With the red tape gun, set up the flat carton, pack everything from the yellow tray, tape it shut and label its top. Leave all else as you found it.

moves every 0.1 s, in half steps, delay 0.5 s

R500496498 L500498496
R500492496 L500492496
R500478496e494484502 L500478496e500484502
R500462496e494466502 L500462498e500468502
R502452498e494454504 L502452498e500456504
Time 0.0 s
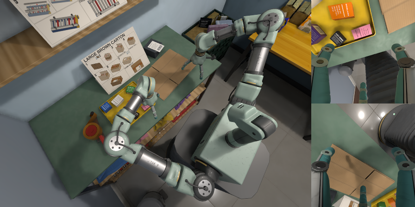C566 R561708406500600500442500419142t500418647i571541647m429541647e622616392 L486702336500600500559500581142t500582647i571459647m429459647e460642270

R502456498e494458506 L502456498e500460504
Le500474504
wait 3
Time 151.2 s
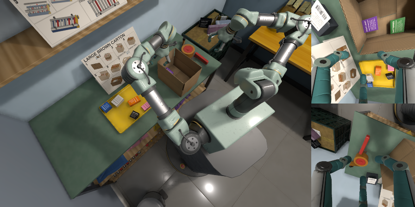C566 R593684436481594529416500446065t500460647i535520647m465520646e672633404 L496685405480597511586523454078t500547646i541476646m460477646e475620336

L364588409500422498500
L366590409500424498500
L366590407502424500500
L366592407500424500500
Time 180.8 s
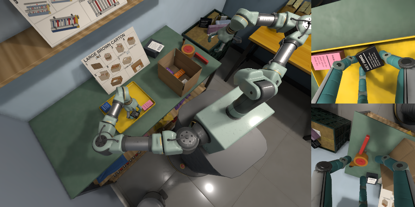C566 R593684436481594529416500446065t500460647i535520647m465520646e673634404 L458735339515599492455500411044t500550646i517489650m484489649e438669275

L528394520500558500500
L544400532500590500500t500498500
L554410538500610500500t500493501
L562418542500622500500t500490501m501503500
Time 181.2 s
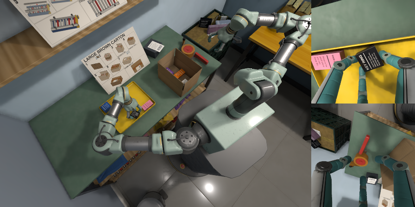C566 R592684436481594529416500446065t500460647i535520647m465520646e673634404 L458735339516598492455500411044t500549646i517489651m484488650e438669275

L564422544500628500500t500488500
L564422544500630500500
L564422542500630500500
L564422542500630500500e538412580
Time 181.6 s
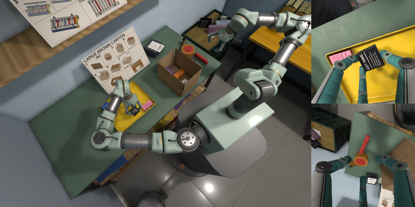C566 R592684436481594529416500446065t500460647i535520647m465520646e673634404 L461721342513599489436500423045t500553646i517491651m485490650e438662279

L564422540500632500500
L564422540500632500500
L562424540500632500500
L562424540500630500500
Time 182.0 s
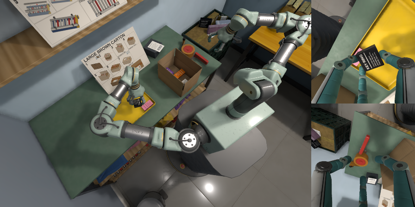C566 R592684436481594529416500446065t500460647i535520647m465520646e673634404 L470709349504599484402500478044t500551648i517490651m484489650e440651293

L562424542500630500500
L562428542500630500500
L564436544500630500500
L568448548502632500500
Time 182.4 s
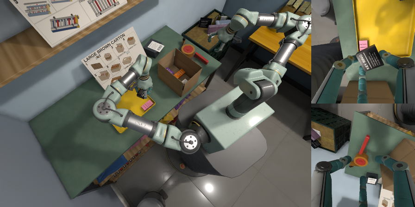C566 R593684436481594529416500446065t500460647i535520647m465520646e673634404 L479697355493599485411500546044t500551647i517490651m485489650e446638304

L570460552502632500500
L574474556500632498500
L576484560500630500500
L578492560500630500500
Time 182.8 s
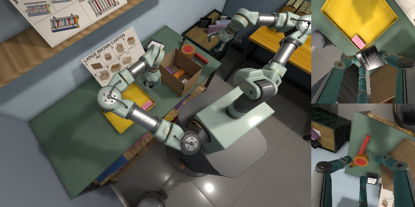C566 R593684436481594529416500446065t500460647i535520647m465520646e673634404 L488686362484599493461500592044t500551647i517490651m485489650e453626312

L578496562502630498500
L578498562502632498500
L578498564502632498500
L578498564502632500500
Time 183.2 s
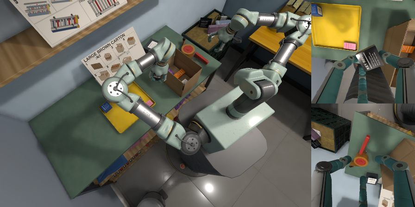C566 R593684436481594529416500446065t500460647i535520647m465520646e673634404 L499679371484599505529500596044t500551647i517490651m485489650e460620317

L578496566502632500500
L578496566502630498500
L578500566502630498500
L574510562502626498500
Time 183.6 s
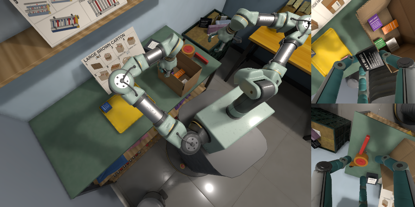C566 R593684437481594529416500446065t500460647i535520647m465520646e673634404 L511678381491599513583500555044t500551647i517490651m485489650e465619325

L566526554502618500500
L550564538502586500500
L534602520
L526634500
